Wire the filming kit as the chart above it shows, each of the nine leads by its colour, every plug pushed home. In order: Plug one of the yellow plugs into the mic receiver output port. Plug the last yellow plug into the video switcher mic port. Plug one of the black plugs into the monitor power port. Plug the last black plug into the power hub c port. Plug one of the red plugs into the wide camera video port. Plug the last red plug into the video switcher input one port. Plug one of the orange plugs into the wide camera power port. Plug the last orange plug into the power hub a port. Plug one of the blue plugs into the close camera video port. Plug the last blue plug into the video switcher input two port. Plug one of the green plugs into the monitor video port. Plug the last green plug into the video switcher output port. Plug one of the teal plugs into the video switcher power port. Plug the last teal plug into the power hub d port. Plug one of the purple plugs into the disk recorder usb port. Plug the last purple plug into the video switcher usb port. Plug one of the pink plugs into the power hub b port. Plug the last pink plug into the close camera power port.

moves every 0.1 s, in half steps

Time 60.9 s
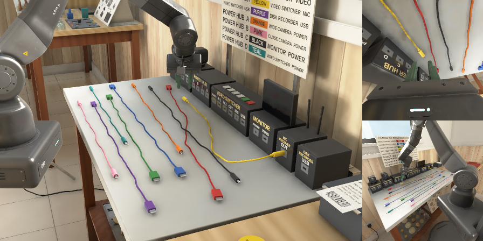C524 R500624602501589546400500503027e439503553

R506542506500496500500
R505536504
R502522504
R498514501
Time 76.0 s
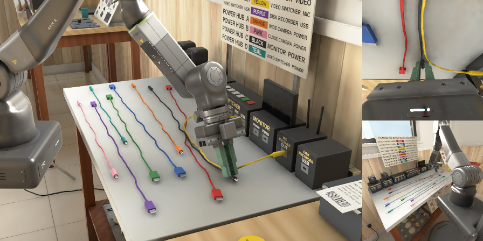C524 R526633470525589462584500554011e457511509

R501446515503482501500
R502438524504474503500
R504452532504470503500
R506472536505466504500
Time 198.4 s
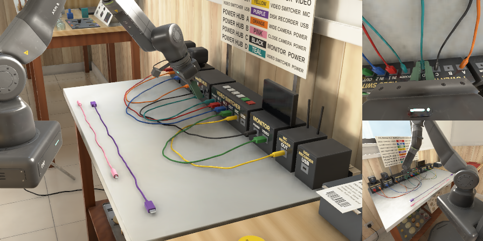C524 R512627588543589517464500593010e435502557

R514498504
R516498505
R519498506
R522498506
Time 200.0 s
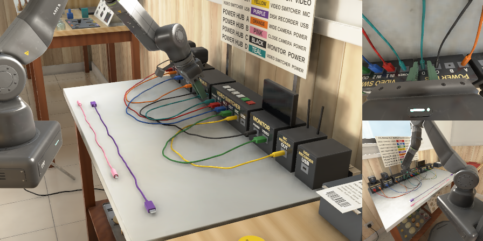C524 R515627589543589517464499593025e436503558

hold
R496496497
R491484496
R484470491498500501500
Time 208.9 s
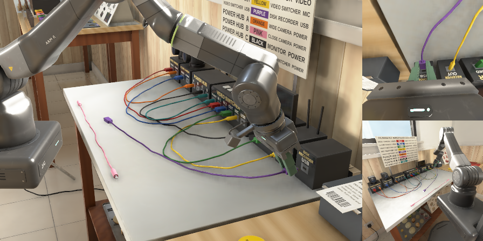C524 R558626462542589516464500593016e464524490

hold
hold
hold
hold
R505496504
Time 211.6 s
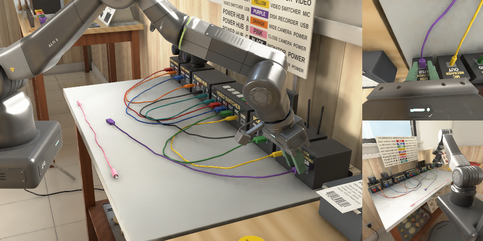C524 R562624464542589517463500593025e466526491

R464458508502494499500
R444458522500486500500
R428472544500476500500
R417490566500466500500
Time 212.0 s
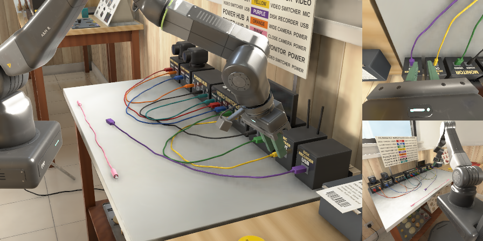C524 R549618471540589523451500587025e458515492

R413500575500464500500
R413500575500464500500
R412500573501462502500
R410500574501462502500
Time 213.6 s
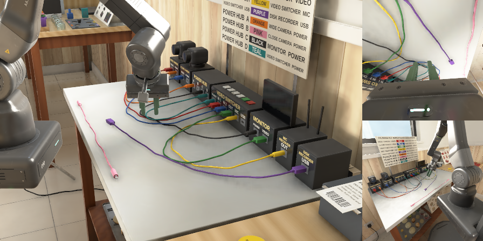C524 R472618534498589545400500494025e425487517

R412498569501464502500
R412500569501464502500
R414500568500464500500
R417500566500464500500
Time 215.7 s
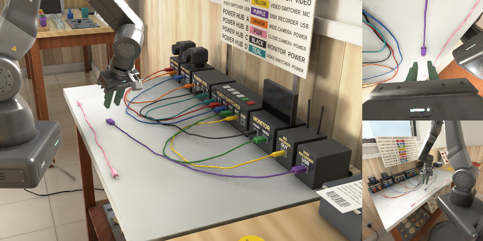C524 R443622555470589534425500434025e420486533

R495538496500512500500
R494548497500514500500
R495544498500512500500
R496534497
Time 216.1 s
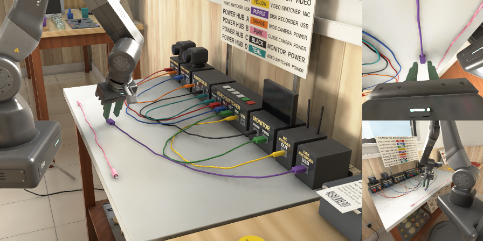C524 R442631554473589537419500441025e428490535

R497524499
R496516502
R498508501
hold
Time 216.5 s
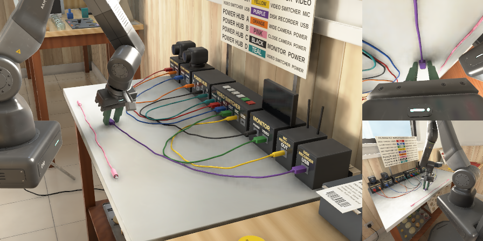C524 R442636555473589537419500441025e432493536

hold
hold
R497500499500502500475
hold
hold
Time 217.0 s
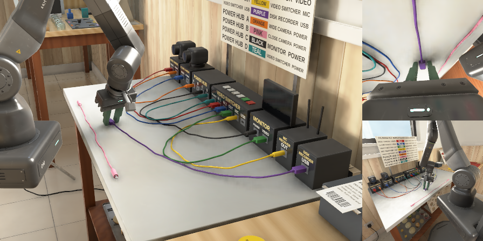C524 R442636555473589537418500442025e432493536

hold
hold
hold
hold
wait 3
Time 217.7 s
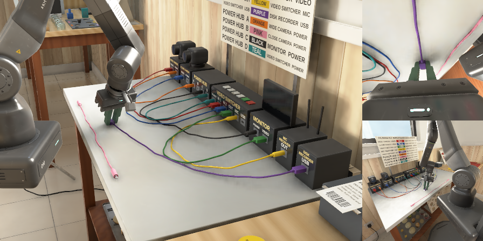C524 R442636555473589537418500442016e432493536

R502490499502502499500
R507478496502506499500
R517460493500514500500
R529440491500522500500
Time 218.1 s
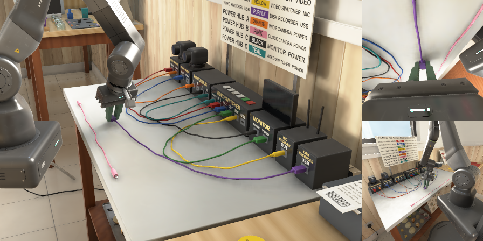C524 R444631554476589539415500447016e428490533

R541440487500530500500
R552460483500534500500
R560480481500534500500
R563492482500534500500
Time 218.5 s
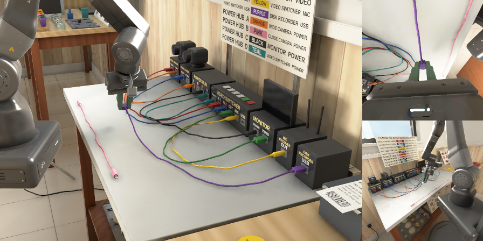C524 R455622550486589544405500469016e421486527

R563498482500536500500
R562498480500536500500
R561498478499536498500
R562498480499536498500
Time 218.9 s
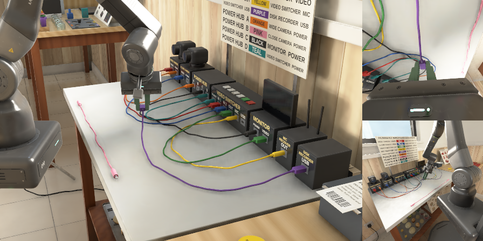C524 R470621546498589546400500496016e425487524

R562498480500536500500
R562496480500536500500
R561496478499536498500
R561496478499534498500
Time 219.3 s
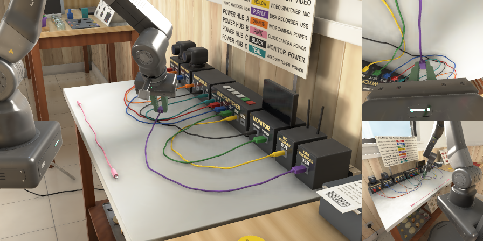C524 R484621542510589544403500524016e428489522

R562498480500534500500
R561498478500536500500
R563498477499536498500
R561496478499536498500
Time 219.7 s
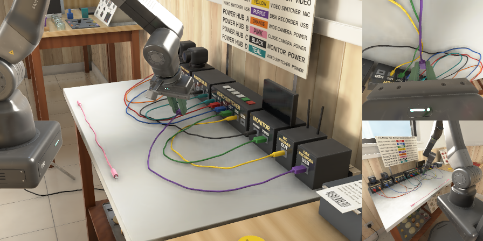C524 R498620537522589540413500549016e432491521

R561496478500536500500
R561496478499534498500
R561498478499534498500
R561498478500536500500
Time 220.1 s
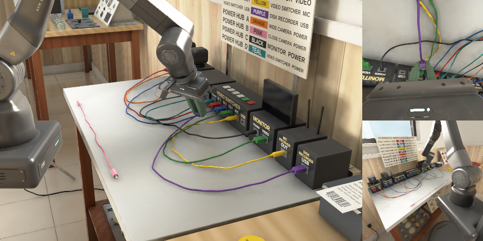C524 R512620532532589532429500570016e437494521

R560498481500536500500
R559502484499536498500
R556512490499534498500
R549524498499530498500
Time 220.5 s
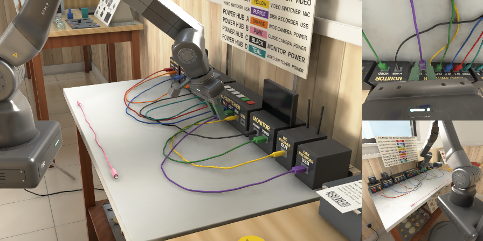C524 R525621529539589523450500587016e442498523

R539526504501526497500
R526522506502518499500
R514514504500510500500
hold
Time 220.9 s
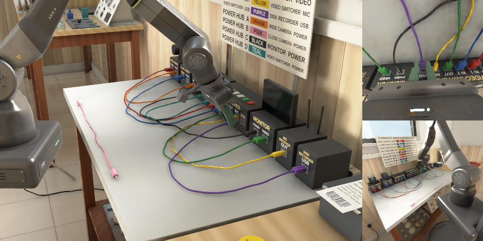C524 R532627530542589517463500593016e448503526

hold
R497498499
hold
R503500501
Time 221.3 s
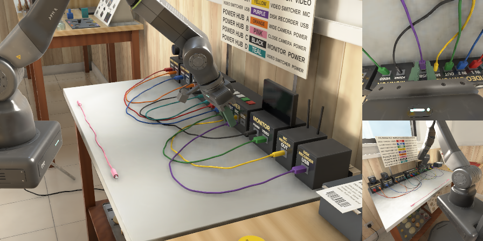C524 R532627530542589517463500593016e448503527

R508500502500502500500
R512500505
R515498506
R515496506
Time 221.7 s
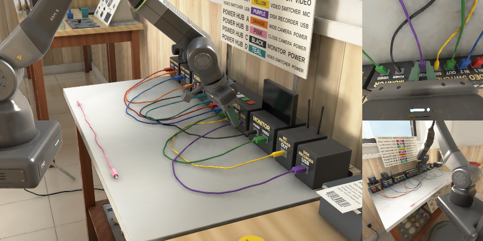C524 R535627531542589516464500593016e450504527

R514496504
R515496506
R520498507
R520498507
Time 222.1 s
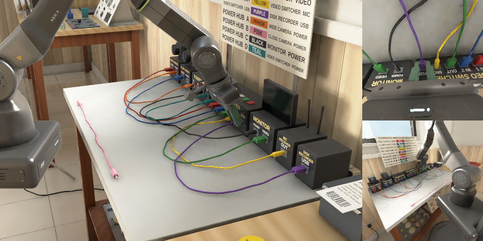C524 R537627532541590516464499593016e451505528

hold
R508496502
R500496500
R496496497
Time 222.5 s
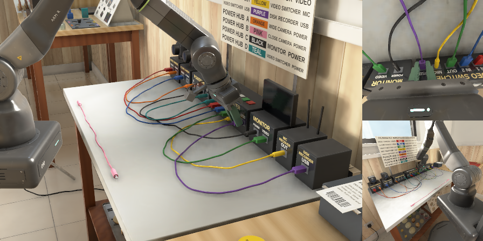C524 R537627532542589516464500593016e451505528

R495496498
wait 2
R496496497500500500510
R496496497500500500508
hold
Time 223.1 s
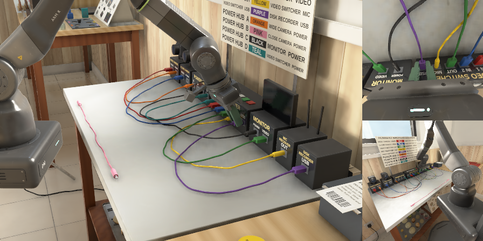C524 R537627532542589516464500593016e450505528

hold
hold
R498500501
R495492498
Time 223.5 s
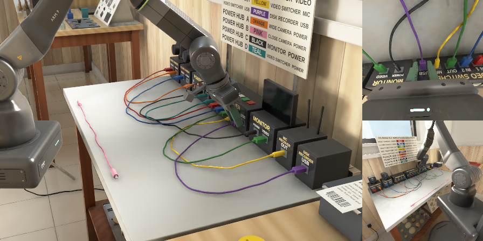C524 R537627531542589516464500593024e450505528

R486476496
R474462489500504500500
R458456477499512503500
R443466467497522504500
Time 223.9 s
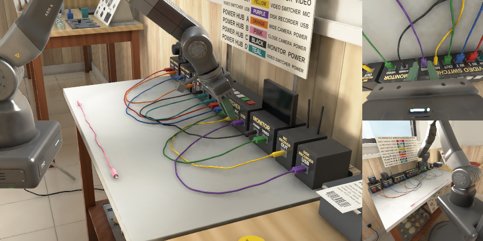C524 R530619528542590513470500595024e444499526

R435484460498530505500
R434496459499536507500
R433500457499538507500
R430502456499538507500
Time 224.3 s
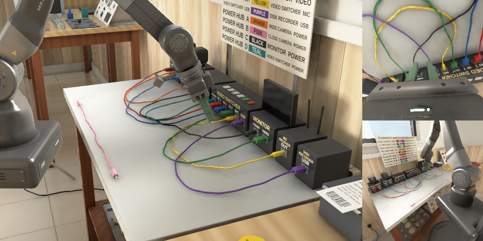C524 R515618518540592502497500600024e435493525

R432500455498538505500
R430500456500538504500
R430502456502538504500
R429500454502538504500
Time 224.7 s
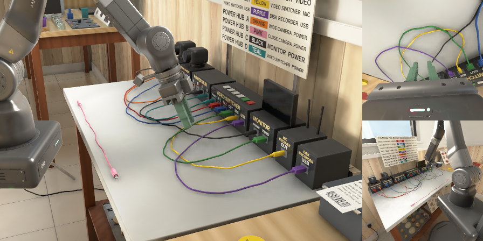C524 R500619508535593491526499597024e429489522

R428500455499538503500
R428500455498538501500
R429502457500538500500
R430500456499538498500
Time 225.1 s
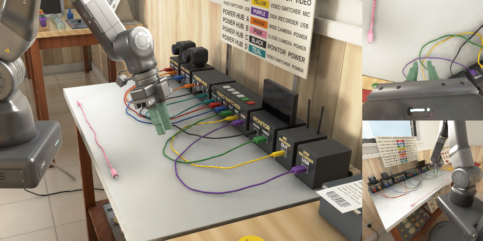C524 R485619499531593481552500585024e422486519

R429500454498538496500
R430500456497538495500
R430500459495538496500
R430500459494538494500
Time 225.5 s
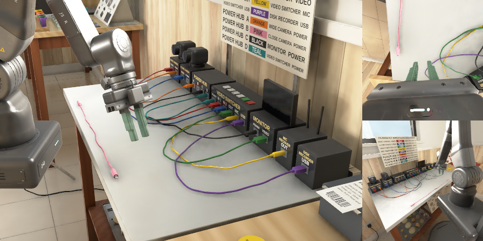C524 R469619489527592470574500567024e417483514

R430500459494538494500
R439504463494538497500
R451514470495538498500
R466524480497536499500
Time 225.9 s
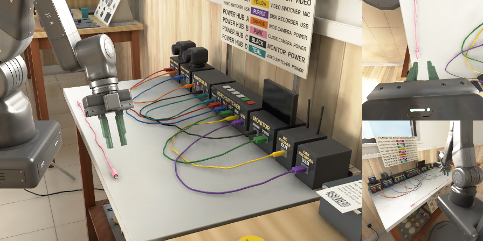C524 R457621481519590460590500543024e415483510

R477530487497536499500
R485528494497532499500
R495522498500522500500
R497514499500512500500
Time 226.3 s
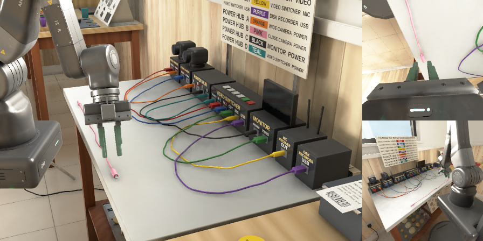C524 R455627480511589456597500524024e424487510

hold
hold
hold
hold
R502508495
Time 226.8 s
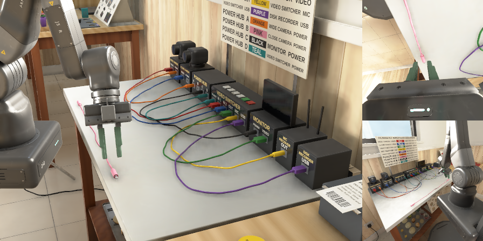C524 R455627480511589456597500523024e426487510

R504518486
R504528482
R503532485
R501528490
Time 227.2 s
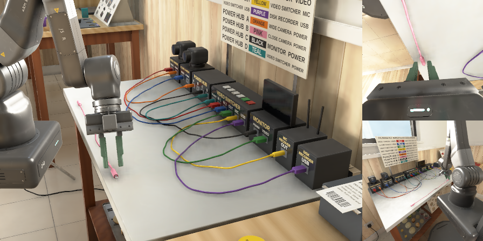C524 R456633477510589456597500523024e433492504

R500520496
R500510500
hold
R498500501
